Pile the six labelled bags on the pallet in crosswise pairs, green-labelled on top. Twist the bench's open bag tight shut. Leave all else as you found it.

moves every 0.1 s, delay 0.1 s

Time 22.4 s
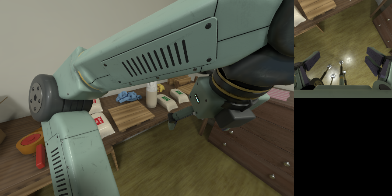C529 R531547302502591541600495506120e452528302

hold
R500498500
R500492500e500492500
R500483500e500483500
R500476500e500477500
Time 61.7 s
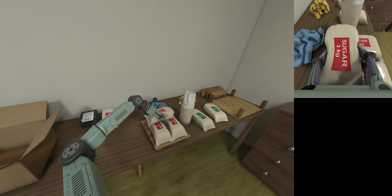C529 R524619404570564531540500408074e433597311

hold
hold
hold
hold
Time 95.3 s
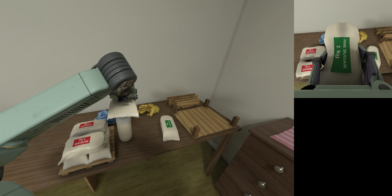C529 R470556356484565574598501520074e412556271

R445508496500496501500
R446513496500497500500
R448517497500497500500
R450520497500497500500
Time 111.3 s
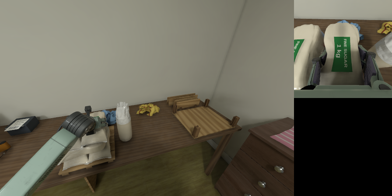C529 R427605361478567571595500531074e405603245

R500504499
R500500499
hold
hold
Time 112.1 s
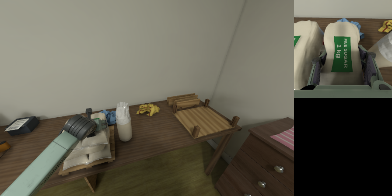C529 R427607361477567571595500531074e405605244

R500498499
hold
hold
hold
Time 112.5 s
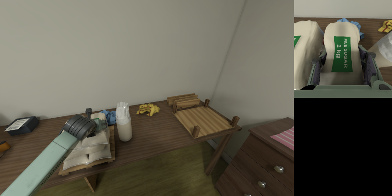C529 R427607361477567571595500531074e405605244

R500500500500500500529
hold
hold
hold
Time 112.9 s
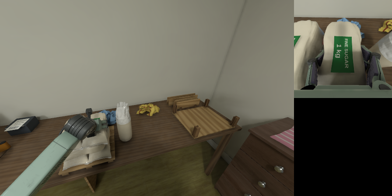C529 R427607362477567571595500531089e405605245

hold
hold
hold
R500495500
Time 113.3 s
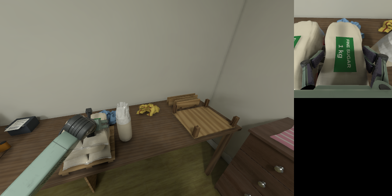C529 R427607361477567571595500531103e405605244

R500489500
R500481500
R500474500500500500517
R496468500499499500500
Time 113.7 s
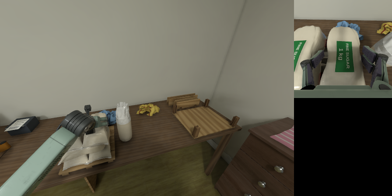C529 R427602361477567571595500531104e404602246

R490465499497496498500
R484468497494492496500
R480473497491489495500
R482480499489487495500
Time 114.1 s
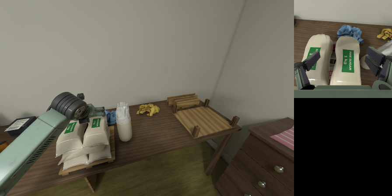C529 R421587361475572564592498538120e403590250

R487484501490486495500
R491486502491485494500e505465519
R494487503492484494500e507459515
R498489503492485494500e509459513
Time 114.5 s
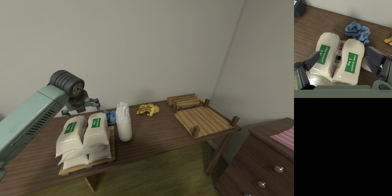C529 R416580361470583547582497557120e404575258

R501489504493485494500e512460515
R504490505494484494500e512469517
R506492505494484493500e513473519
R508493506494484493500e515472518
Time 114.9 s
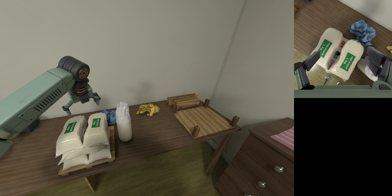C529 R417575363469590531566497575120e409559265

R510492506495484494500e515477519
R513493506496484494500e514484521
R515495507496484493500e513491522
R516495507497484493500
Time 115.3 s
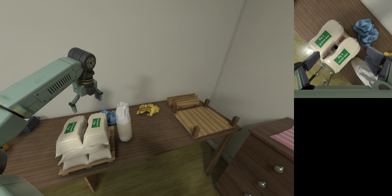C529 R422572366473595517545497589120e415549274

R518496507497483493500
R520496508498483493500
R520497508498484494500
R522498508499483494500
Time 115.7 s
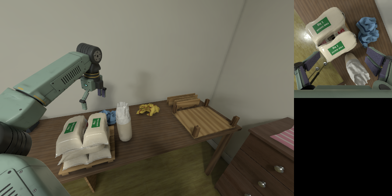C529 R430570369480598507521497598120e421546283

R524498508499483494500
R526499508499483494500
R527500508500483494500
R528501508500483494500
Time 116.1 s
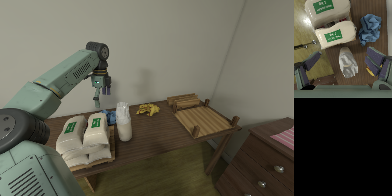C529 R440570372488599501495499600120e426545291

R529501508500483494500
R530502508501483495500
R529503507501484496500
R525504506501487497500
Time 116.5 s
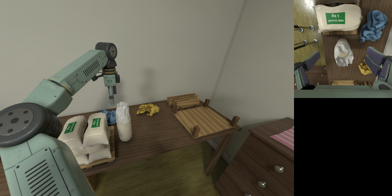C529 R453570376496600500469499595120e430545296

R519504505501491497500
R514505503500494498500
R510506502500495498500e500506505
R506505501500497499500
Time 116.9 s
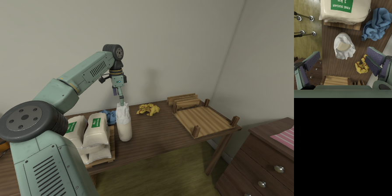C529 R461572378499600500457500590120e432545299

R501503500
hold
hold
hold
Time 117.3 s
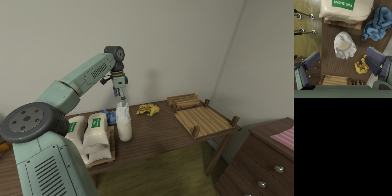C529 R462574378500600500455500589120e432547300

R500508500500500500492
R501516501
R500523501
R500526501
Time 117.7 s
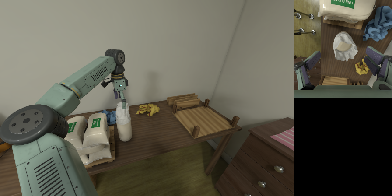C529 R462578378500600500455500589114e431548300

R500523501501500499500
R500516501501500499460
R500509500500500500460
R500502500500500500460
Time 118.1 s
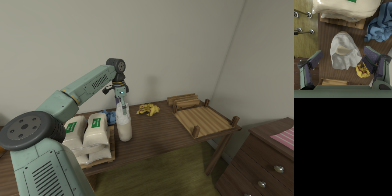C529 R462587378500600500455500589106e428553299

R500499500500500500460
R500498500500500500460
R500498500500500500460
R500498500500500500460
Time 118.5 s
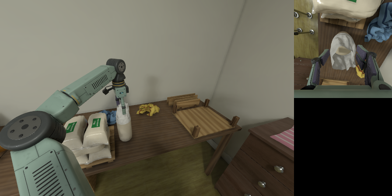C529 R462587378500600500455500589072e428553299

R500499500500500500490
R500499500500500500490
R500499500500500500490
R500498500500500500490
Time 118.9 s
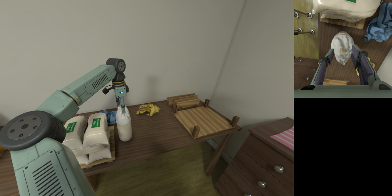C529 R462587378500600500455500589051e428553299

R500499500500500500490
R500499500500500500490
R500499500500500500490
R500499500500500500490
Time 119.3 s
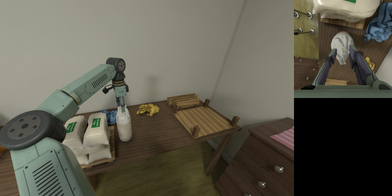C529 R462586378500600500455500589032e428552299

R500499500500500500490
R500499500500500500490
R500499500500500500490
R500499499500504500491
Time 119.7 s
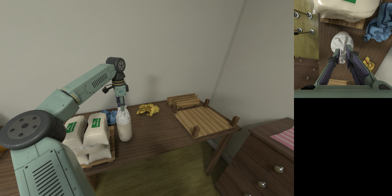C529 R462585378500600500455500589017e428552299

R500500499500523500493
R500501500500543500500
R501501501500554500495e501501502
R501501500500555500500
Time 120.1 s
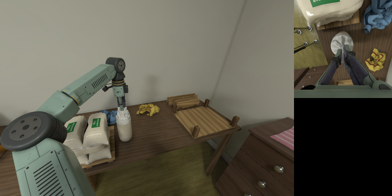C529 R462586378500600500496500600005e428554299

R500500500500556500500
R500500500500556500500e500499500
R500501500500555500500e501494498
R500500499500552500540
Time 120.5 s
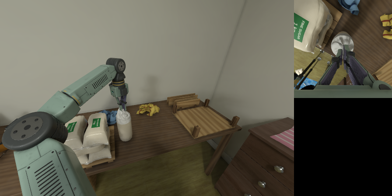C529 R462587378501600500564500577002e428554300

R500499500500532500540
R500500500500512500540
R500501500500502500540
R500500500500500500540
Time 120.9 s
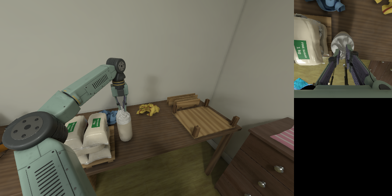C529 R462587378500600500593500537020e428554300

R500500500500500500540
R500500500500500500540
R500500500500500500540
R500500500500499500540
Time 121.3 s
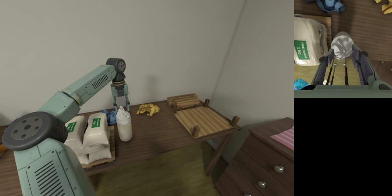C529 R462586378500600500593500537055e428554300

R500500500500499500540
R500500500500500500540
R500500500500500500540
R500500500500500500534
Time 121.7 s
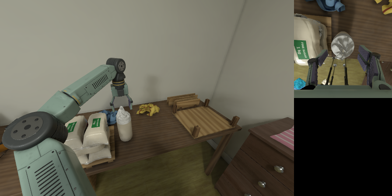C529 R462586378500600500593500537086e428554300

hold
hold
hold
hold
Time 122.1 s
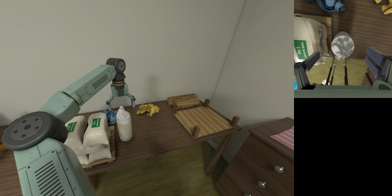C529 R462586378500600500593500537120e428554300

hold
hold
R500500500500483500500
R500500500500465500500
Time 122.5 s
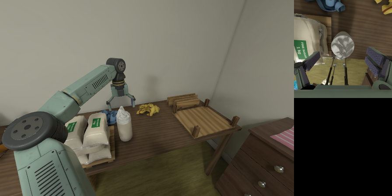C529 R462586378500600500592500540120e428554300

R500500500500459500500
R500500500500458500500
R499500500500458500500
R500501500500461500500
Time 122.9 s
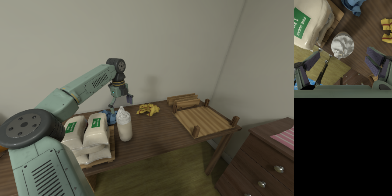C529 R462587378500600500558500582120e428551299

R500507500500468500500
R500515500500476500500
R499519500500480500500
R499518500500482500460e495507499
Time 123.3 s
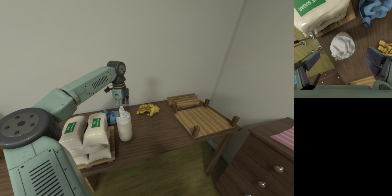C529 R462590378500600500513500599120e428549297

R500509499500489500460
R500501500500496500460
R500497500500500500460
R500497500500501500460
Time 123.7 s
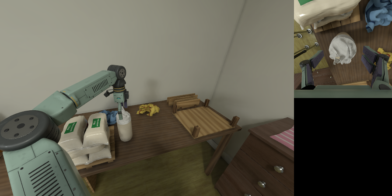C529 R462594378500600500495500600101e427551297

R500497500500500500460
R500497500500500500460
R500497500500500500460
R500497500500500500460
